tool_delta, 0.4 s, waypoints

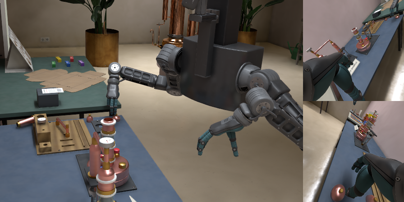R -165 781 1947, -1 100 -1, -2 -1 -100, 60, tips 15 9 124, 24 85 125, 6 84 125, -10 40 66. L 255 594 1149, 0 100 0, 99 0 -16, 96, tips 15 12 123, 21 -106 124, 4 -106 125, -13 -107 122. Base. Camera 851, 2 35 94, 100 -5 0

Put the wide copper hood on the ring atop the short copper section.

R508468514501500499500t500500500i500500500m500500500r500500501 L500500500 B500500500
